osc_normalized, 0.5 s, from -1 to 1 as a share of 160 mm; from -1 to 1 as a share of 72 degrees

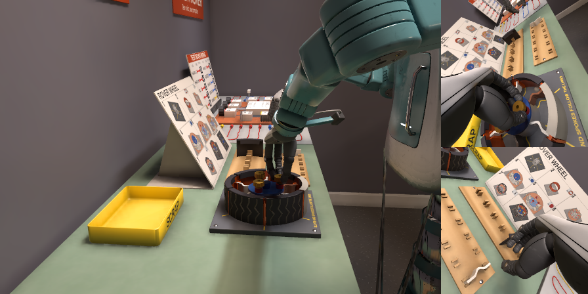R 381 -374 109, 0 0 -100, 94 34 0, 24, tips 15 27 124, 24 66 125, 6 66 125. L 402 52 81, -1 0 -100, -46 89 1, 17, tips 15 -31 124, 24 -62 125, 7 -63 125. Base. Camera 421 888 387, 13 -95 -27, -99 -13 -2

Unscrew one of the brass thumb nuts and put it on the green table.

[0.000, 0.000, 0.000, 0.000, 0.000, 0.000, 0.50, 0.000, 0.000, 0.000, 0.000, 0.000, 0.000, 0.000, 0.000, 0.000, 0.005, -0.004, 0.001, 0.000, -0.004, 0.737, 0.96, 0.000, 0.000, 0.000, 0.000, 0.000, 0.000, 0.000, 0.000, 0.000, 0.000, 0.000, 0.000]
